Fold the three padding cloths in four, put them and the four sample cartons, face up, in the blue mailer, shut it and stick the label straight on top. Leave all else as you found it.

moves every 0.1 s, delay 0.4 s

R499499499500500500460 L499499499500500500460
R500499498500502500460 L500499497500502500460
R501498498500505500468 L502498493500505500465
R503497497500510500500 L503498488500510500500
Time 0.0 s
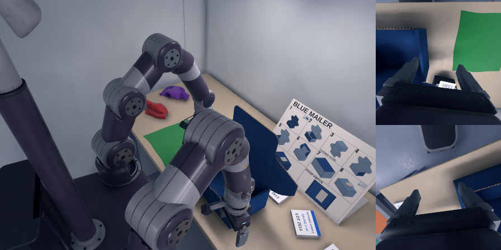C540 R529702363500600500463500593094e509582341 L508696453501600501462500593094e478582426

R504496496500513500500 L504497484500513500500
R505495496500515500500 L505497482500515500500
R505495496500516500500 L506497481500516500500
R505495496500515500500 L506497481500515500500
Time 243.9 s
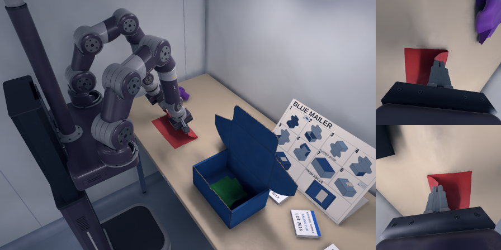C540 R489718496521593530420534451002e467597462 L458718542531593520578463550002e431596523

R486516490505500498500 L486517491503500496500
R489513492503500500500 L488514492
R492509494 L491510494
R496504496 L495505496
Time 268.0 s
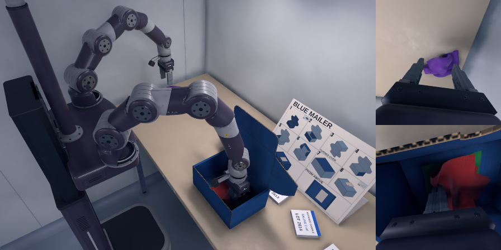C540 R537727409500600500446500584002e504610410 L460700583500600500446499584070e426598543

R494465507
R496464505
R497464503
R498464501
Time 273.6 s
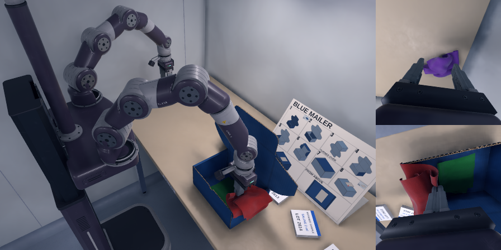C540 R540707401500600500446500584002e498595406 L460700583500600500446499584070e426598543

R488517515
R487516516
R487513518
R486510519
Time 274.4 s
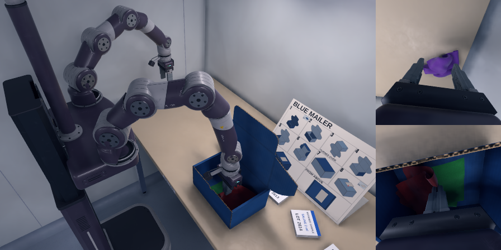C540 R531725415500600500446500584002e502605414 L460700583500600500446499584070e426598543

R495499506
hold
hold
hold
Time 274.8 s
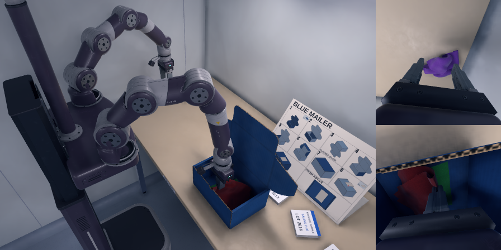C540 R525728424501600500446500584002e501606421 L460700583500600500446499584070e426598543

R502493496
R505485492
R507477489500500501500
R508470488499499501500
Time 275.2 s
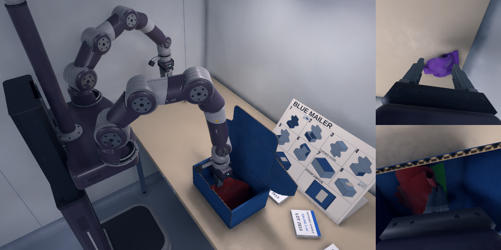C540 R524728425501600501446500584002e501605422 L460700583500600500446500584070e426598543

R507467490
R505465492
R503464495
R501464497
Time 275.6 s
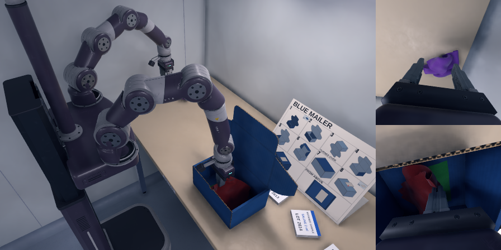C540 R526723422500600501446499584002e499601419 L460700583500600500446500584070e426598543

R500463498
R500463499
R498464502
R496465506
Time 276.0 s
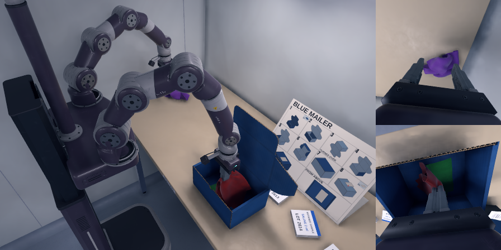C540 R529707419500600500446500584002e493590417 L460700583500600500446500584070e426598543

R492466510
R490468514
R487472518
R484476522
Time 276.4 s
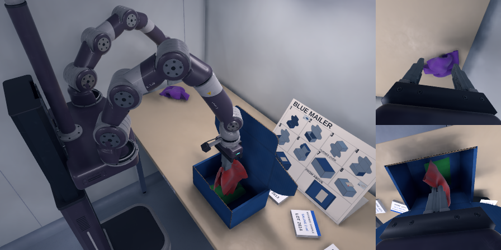C540 R529693419500600500446500584002e484581416 L460700583500600500446500584070e426598543

R482482525
R481488526
R483493523
R488496517
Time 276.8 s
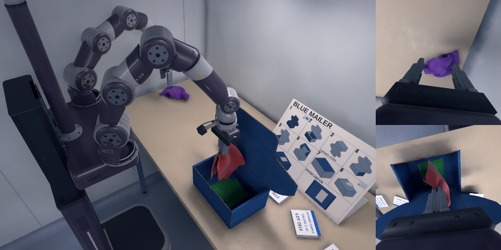C540 R525678425500600500446501584002e475573418 L460700583500600500446499584070e426598543

R493499508
hold
hold
hold
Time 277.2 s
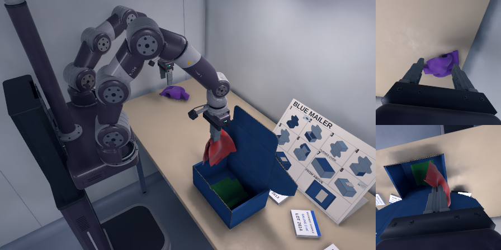C540 R518672436500600499446501584002e467569422 L460700583500600500446500584070e426598543

hold
hold
hold
hold
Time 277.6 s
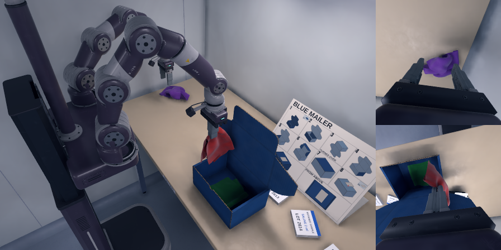C540 R516672438500600500446500584002e467569423 L460700583500600500446500584070e426598543

hold
hold
hold
hold
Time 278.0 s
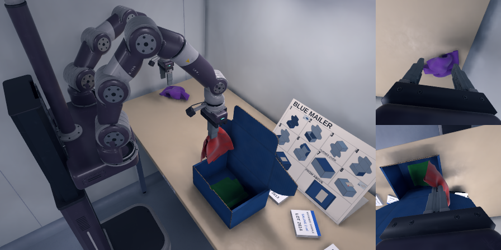C540 R516672438500600500446500584002e467569423 L460700583500600500446500584070e426598543

hold
hold
hold
R494497507500502500500
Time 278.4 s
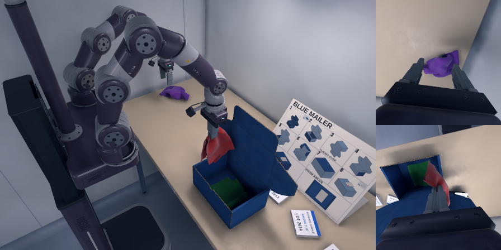C540 R516672438500600500446500584002e467569423 L460700583500600500446500584070e426598543

R489495517500504500500
R483493527500505500500
R478492533500507500500
R476491536501508500500
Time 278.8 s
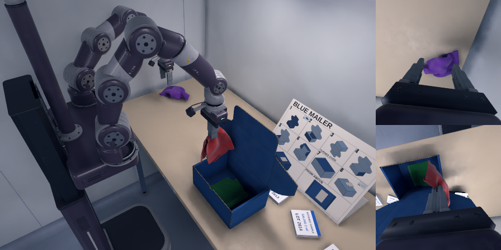C540 R516672438500600500446500584002e467569423 L460700583500600500446500584070e426598543

R476491537501508500500
R476492537501509501500
R477493536501510501500
R478495534501512500500
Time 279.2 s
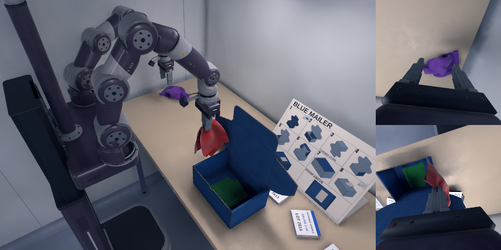C540 R510669450500600499453501588002e462568427 L460700583500600500446500584070e426598543

R480496531501514500500
R482496529501516501500
R483497526501517501500
R484498525501517500500
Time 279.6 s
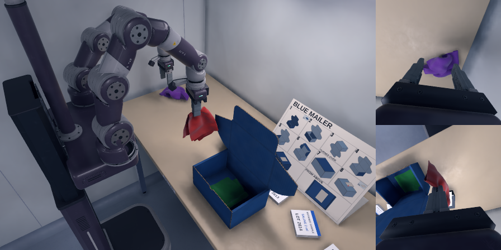C540 R500666466500600499465501594002e457567432 L460700583500600500446500584070e426598543

R485497524501516500500
R485497523501516500500
R485498523501517500500
R486498522501517500500
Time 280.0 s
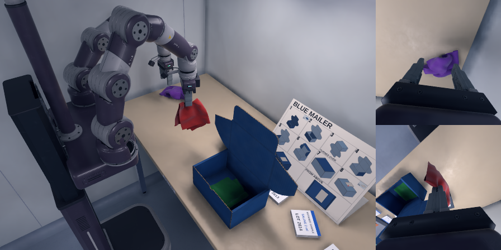C540 R493665479500600499485501599002e455568437 L460700583500600500446500584070e426598543

R487498520501517500500
R488498519501517500500
R489498518501516500500
R490498516501516500500
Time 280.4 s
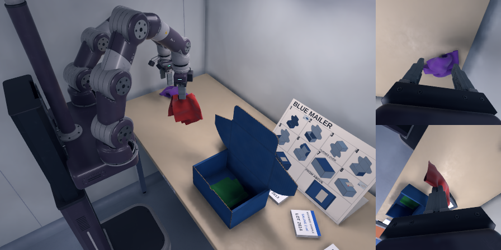C540 R486664491500600499513501599002e454569443 L460700583500600500446500584070e426598543

R491499514500517500500
R492499513500517500500
R493499511501516500500
R494499507501513500500
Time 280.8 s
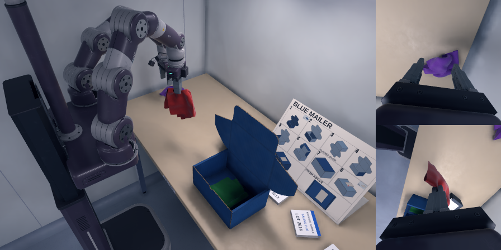C540 R481663500500600500538500592002e453571448 L460700583500600500446500584070e426598543

R496499504501509500500
hold
R500499499500501500500
hold
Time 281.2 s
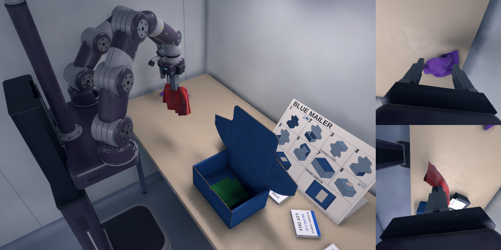C540 R478663507500600499561500579002e452573452 L460701583500600500446500584070e426598543

hold
hold
hold
R500499497
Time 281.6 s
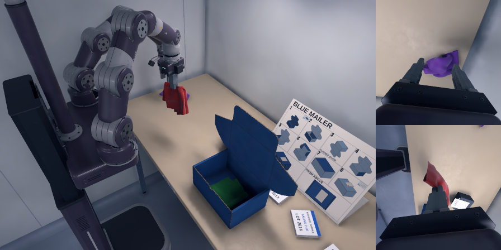C540 R477663508500600500567500574002e452573453 L460700583500600500446500584070e426598543

hold
hold
hold
hold
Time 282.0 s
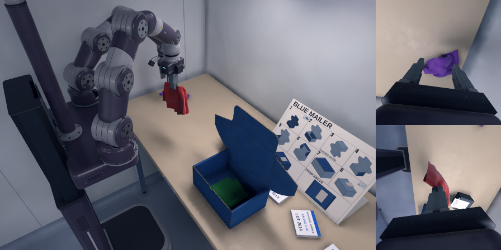C540 R477663508500600500567500574002e452573453 L460700583500600500446500584070e426598543

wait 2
L498499499
L492500500500501502500
L482501501501504505500
L472502505503507507500
L465501512505511508500
L464499520509514508500
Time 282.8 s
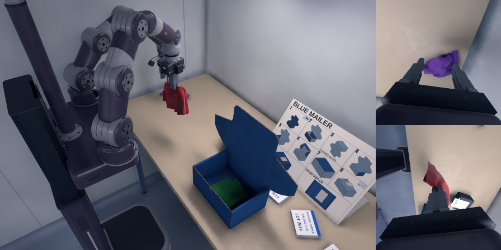C540 R477663508500600500567500574002e452573453 L459701584499600500446499584070e425598543

L467496529513518507500
R500499498 L472492535515523505500
L476490536516527504500
Re500501501 L481489531516531504500e485490501
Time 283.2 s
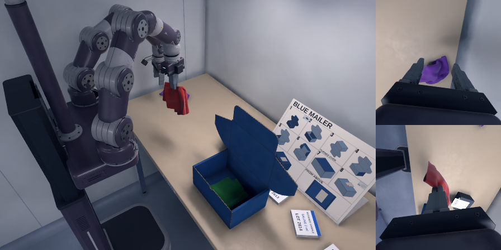C540 R477663508500600500567500574002e452573453 L446702588490599507459489590070e423597544

L488489523514535503500e484489500
L498488514512540500500e481489498
L516486507510543493500
L532492490505541485500
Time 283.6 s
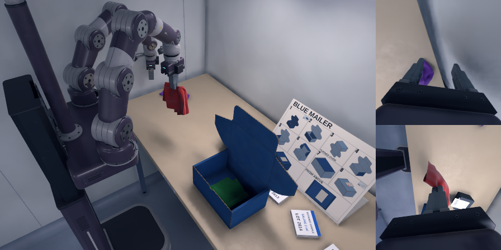C540 R477663508500600500567500574002e452573452 L435699604491594533495467594070e416594545

L541504473496534477500e486507507
Re501498500 L539521458483527471500e489518518
L532523444473521471500e489524520
Re500499501 L523511434470517473500e489525517
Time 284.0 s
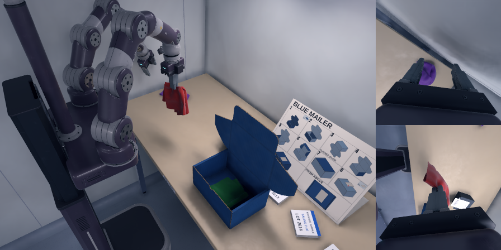C540 R477663508500600500567500574002e452573452 L436695608514588545540453579070e409590544

L513500426468516475500e489525515
Re500500500 L504490425467515478500e489525513
Re500499501 L496485431466514482500e490525511
L489481441467514485500e491523510
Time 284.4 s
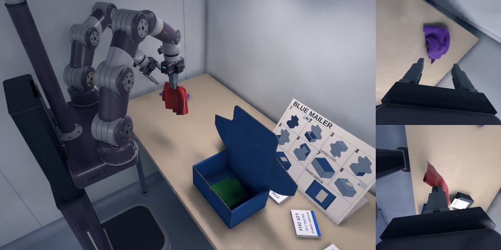C540 R477663509500600499567500574002e452573453 L453701588563577509550451571070e404595548

Re500502500 L485479451470512487500e491521508
Re500500500 L484478459473511490500e493518506
Re500498501 L484479466478510492500e495515505
L487483474483508494500e496512505
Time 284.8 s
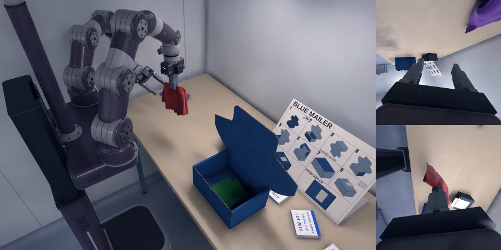C540 R477663508500600500567500574002e452573452 L454698561578553467554470579070e400605553

L491488484488505496500e498509503
Re500501500 L494493492493503498500e499506501
hold
hold
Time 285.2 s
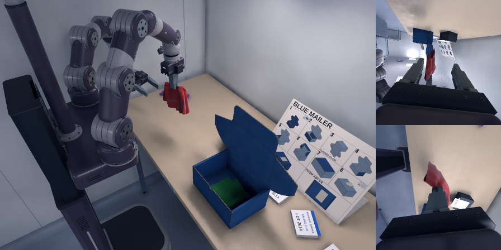C540 R477663508500600500567500574002e452573453 L446690543576524440563493577070e397612555

L500499498
hold
L500499498
hold
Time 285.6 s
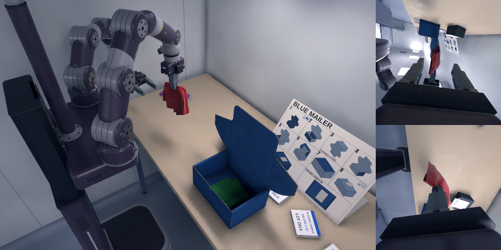C540 R477663508500600500567500574002e452573453 L444687539574514434567500574070e396614556

hold
hold
hold
hold
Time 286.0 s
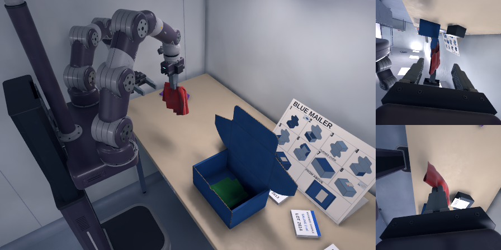C540 R477663508500600500567500574002e452573453 L444687539573514434567500574070e396614556

hold
hold
hold
hold
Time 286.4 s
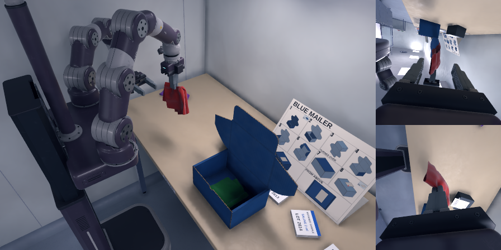C540 R477663508500600500567500574002e452573453 L444687539573514434567500574070e396614556

hold
hold
hold
L503498493500498500460
